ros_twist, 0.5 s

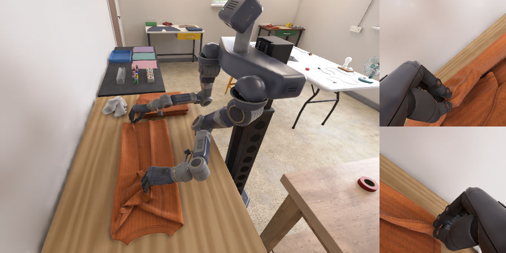R 531 -223 842, 55 -1 -84, 84 0 55, 0, tips 15 36 125, 22 50 125, 4 48 126, -12 47 122, -28 49 109. L 460 242 855, 50 -11 -86, -84 19 -51, 0, tips 15 -37 125, 25 -50 126, 4 -49 127, -12 -47 121, -28 -49 109. Base. Camera 411 699 1507, -20 -76 -62, -97 22 4

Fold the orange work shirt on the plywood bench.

right_twist: {linear: {x: -0.001, y: -0.001, z: -0.003}, angular: {x: 0.00, y: 0.00, z: 0.00}}
right_gripper: {position: 0.000}
right_thumb: {thumb_x: 0.000, thumb_y: 0.000, thumb_z: 0.000}
right_index: {index_x: 0.000, index_y: 0.000, index_z: 0.000}
right_middle: {middle_x: 0.000, middle_y: 0.000, middle_z: 0.000}
right_ring: {ring_x: 0.000, ring_y: 0.000, ring_z: 0.000}
right_little: {little_x: 0.000, little_y: 0.000, little_z: 0.000}
left_twist: {linear: {x: 0.001, y: 0.001, z: -0.007}, angular: {x: -0.01, y: -0.01, z: 0.00}}
left_gripper: {position: 0.000}
left_thumb: {thumb_x: 0.000, thumb_y: 0.000, thumb_z: 0.000}
left_index: {index_x: 0.000, index_y: 0.000, index_z: 0.000}
left_middle: {middle_x: 0.000, middle_y: 0.000, middle_z: 0.000}
left_ring: {ring_x: 0.000, ring_y: 0.000, ring_z: 0.000}
left_little: {little_x: 0.000, little_y: 0.000, little_z: 0.000}
cmd_vel: {linear: {x: 0.000, y: 0.000}, angular: {z: 0.000}}
